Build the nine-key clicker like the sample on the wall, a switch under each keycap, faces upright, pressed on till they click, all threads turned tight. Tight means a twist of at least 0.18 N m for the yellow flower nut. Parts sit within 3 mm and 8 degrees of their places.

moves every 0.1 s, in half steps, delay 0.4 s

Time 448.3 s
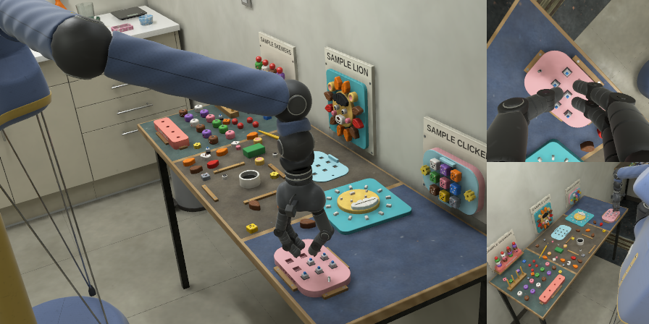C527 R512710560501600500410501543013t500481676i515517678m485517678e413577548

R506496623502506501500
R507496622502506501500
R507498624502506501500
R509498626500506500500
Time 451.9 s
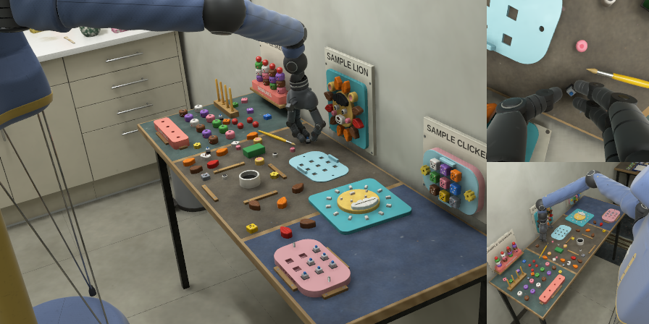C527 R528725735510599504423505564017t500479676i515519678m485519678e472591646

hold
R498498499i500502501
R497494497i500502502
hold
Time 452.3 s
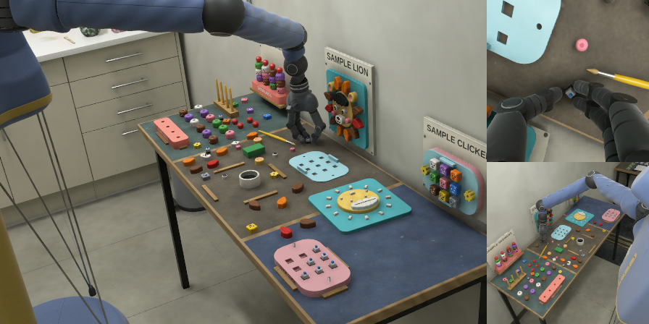C527 R528726736509599504423504564017t500479676i515518677m485519678e472592647

hold
Ri500502501
R497496500
Rt500504500i500496500m500496500e501498508
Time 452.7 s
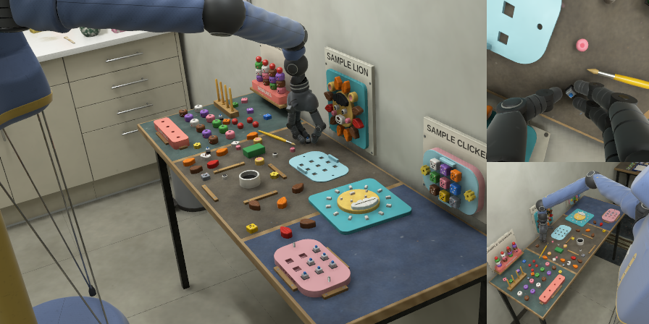C527 R528726735509599504423504564017t500479676i515519678m485519678e472592646

Rt500505500i500495500m500495500
Rt500505500i500494500
Rt500505500i500494500m500495500
Rt500505500i500494500m500495500
Rt500499500i500499499m500495500
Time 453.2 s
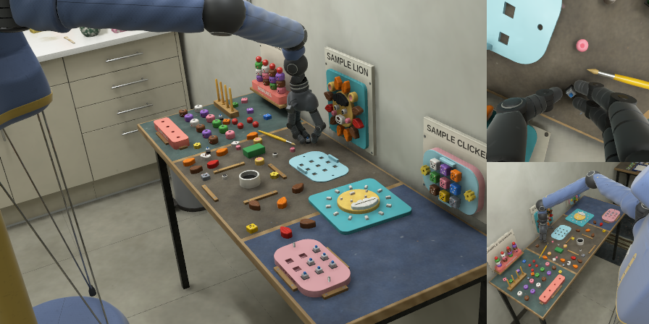C527 R528726736509599504423504564016t500480676i515519678m485519678e472591646

Rt500499500m500495500
Rt500503499i500496499m500499500
Rt500508498i500494499m500499499
Rt500508497
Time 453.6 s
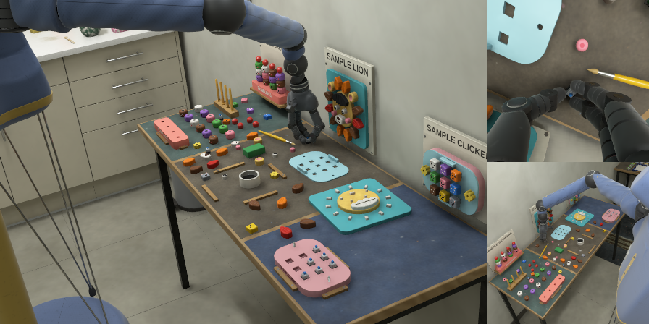C527 R528726736510599505423505564004t500486677i515513679m485512678e472591646

R496496499i500494498m500497498
R493490499m500496498
R490480497
R487464494i500493497
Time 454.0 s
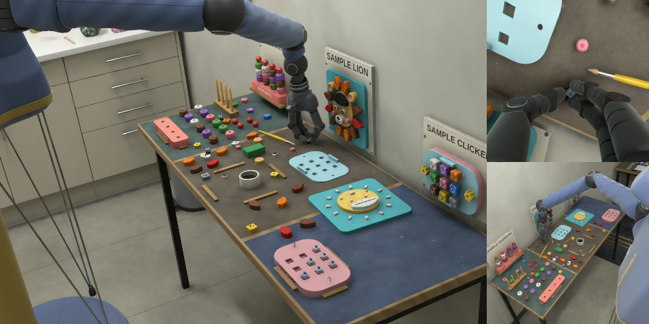C527 R528726735510599504423505564003t500486677i515512679m485511678e472591646

R486452491
R491440482499500502500t500506498
R496438463499498504500
R497456431498496506500t500507497i500493497m500496498
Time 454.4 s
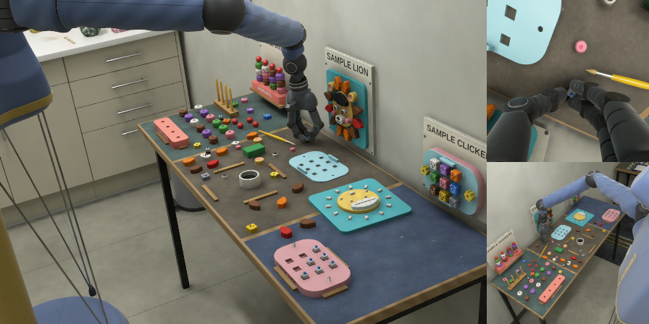C527 R527724735510599504423505564001t500487676i515512679m485510678e472590645

R495478398498496506500t500508497i500492497m500495498e486482432
R489490383498496506500e482488424
R487494379498496506500
R486498381496494505500t500507497
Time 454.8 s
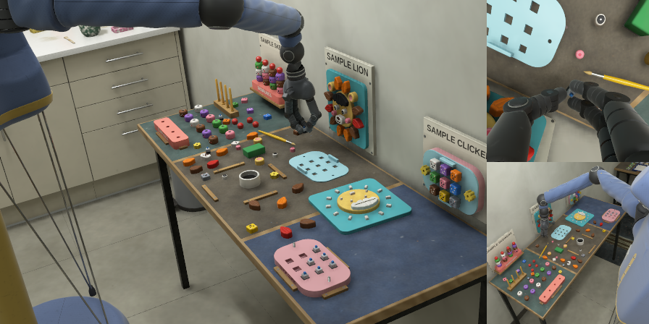C527 R526711728508600504422504563001t500487676i515512679m485510678e471584634

R488496382496494505500
R486496383495496506500
R486496381496496505500
R485496382497496503500
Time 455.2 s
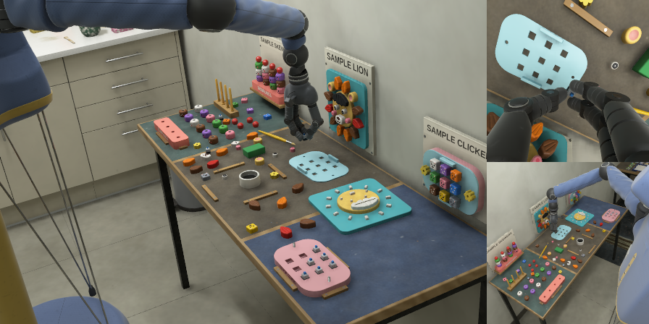C527 R524710706504600503420502560000t500488676i515512679m485510677e467582619

R486496381499496502500
R486496381500494500500
R486498381
R485498382499496502500
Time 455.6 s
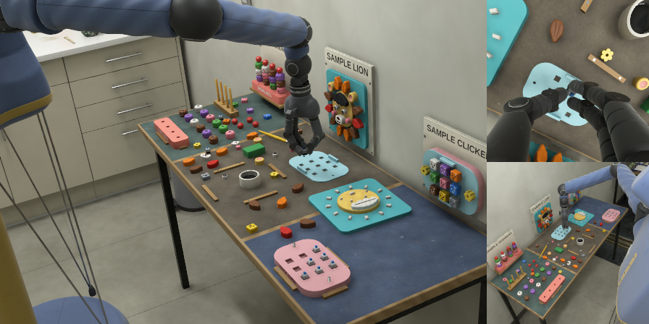C527 R522710680501600500418501557000t500488676i515512679m485510677e459581600

R486496383499494502500
R488496382
R485496382500496500500
R485496379498494499500
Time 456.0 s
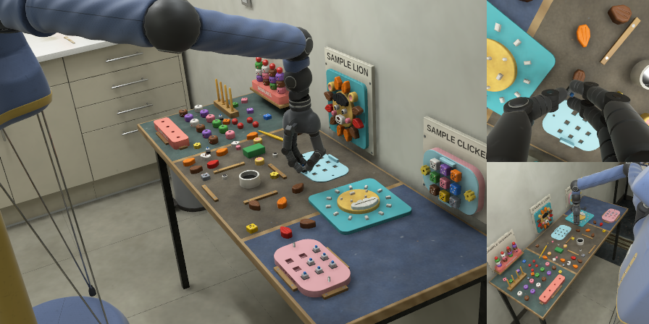C527 R519710653501600500416500554000t500488676i515512679m485510677e448580582

R485496379500494497500e446500449
R486496381
R486496381503496497500e448504456
R486496381503494497500e449504458
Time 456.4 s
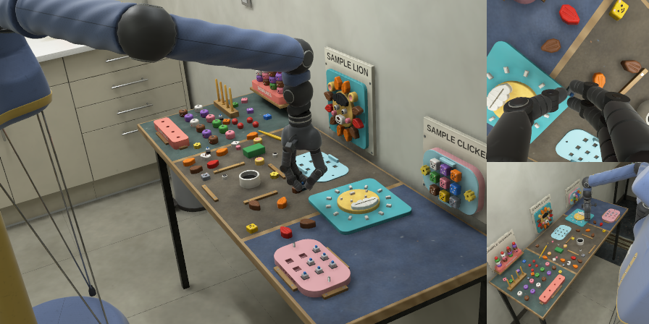C527 R517710626500600500414500551000t500488676i515512679m485510677e436579568

R485496382
R485496388500496497500
R488498397500496497500
R491498426500498497500
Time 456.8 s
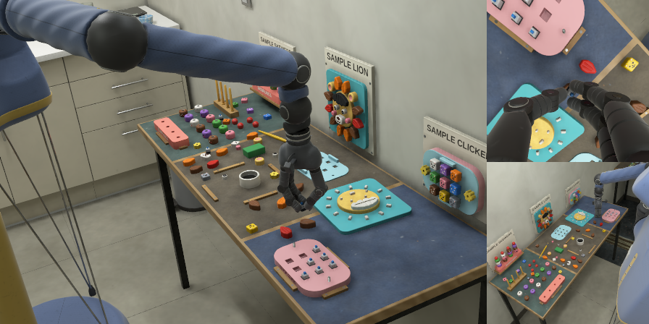C527 R514710596501600502412501547000t500488676i515512679m485510677e420579553

R492500455500498497500
R495498481
hold
hold
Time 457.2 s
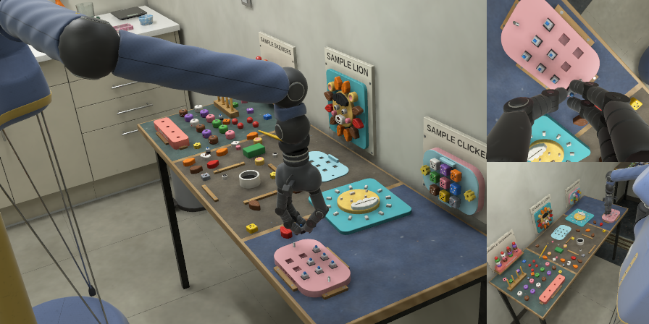C527 R512710573503600503411501545000t500488676i515512679m485510677e412577547

hold
R497514500500510500500
R497532500500518500500
R497536500500514500500e520514516
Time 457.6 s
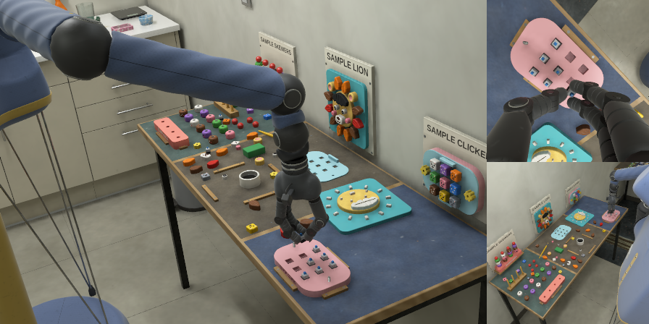C527 R511710568504600503410502544000t500488676i515512679m485510677e411577546

R497532500501510498500
R497524500
R496516499
R496508499
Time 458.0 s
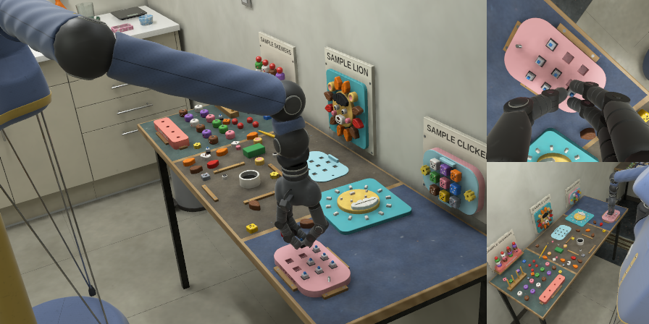C527 R511717568504600502414502552000t500488676i515512679m485510677e413578548

R497504500
R496502502
hold
hold
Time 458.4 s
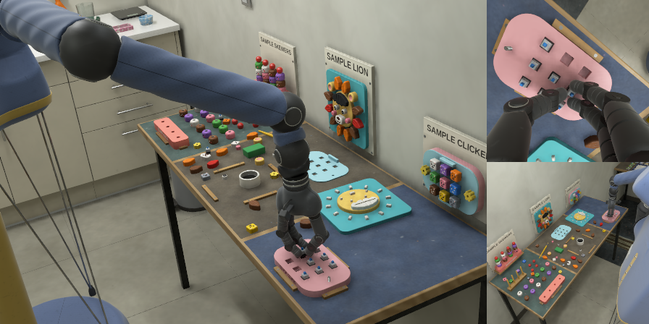C527 R512721568504600503416502554000t500488676i515512679m485510677e414579548

hold
Ri500503500m500497499
R497500500500500500500
hold
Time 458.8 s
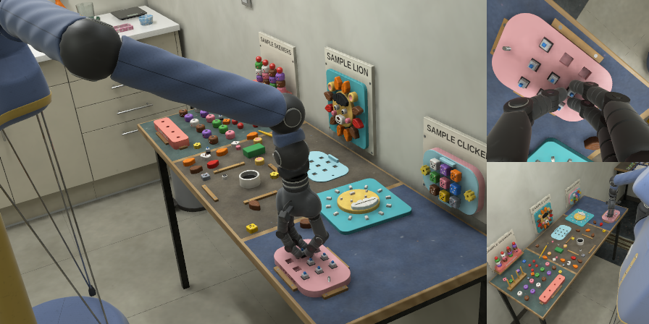C527 R511722568504600503416502554000t500488676i515511678m485510677e414579549

Ri500503500
Rt500506498
Ri500503500
hold
hold
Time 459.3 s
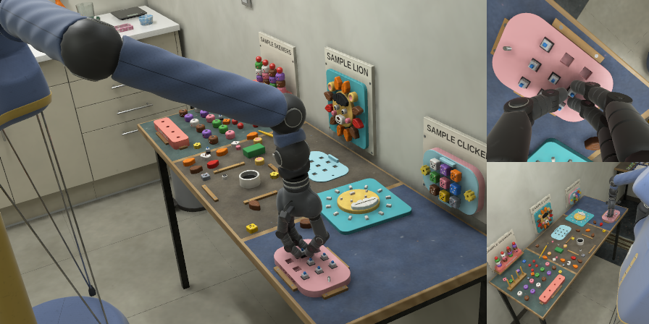C527 R512722568504600503416502554001t500489676i515513678m485510677e415579549

hold
Rt500502499m500498499
Rt500499500i500499500m500500501
Rt500498500i500501500m500502500
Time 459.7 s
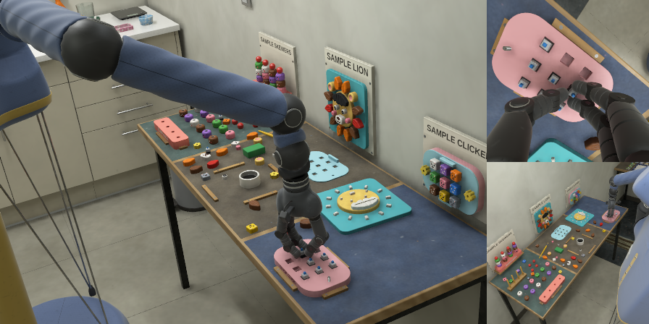C527 R512722568504600503416502554000t500490676i515516677m485510677e415579549

Rt500497500i500503500m500503500
Rt500497500i500505500m500504500
R496496502
Ri500504501m500503500
Ri500503501m500502500
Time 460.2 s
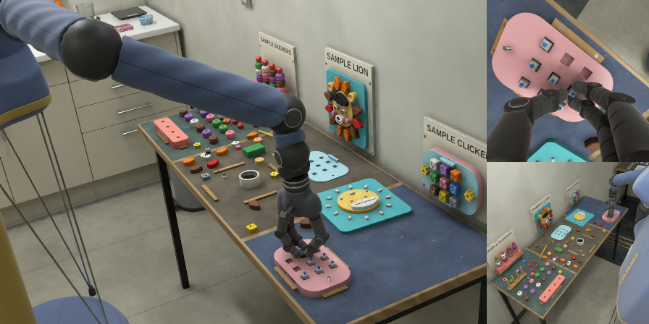C527 R512722568504600503416502554002t500488676i515516677m485511678e415579549

Rm500501500
R497496500
R497492500
R497484500
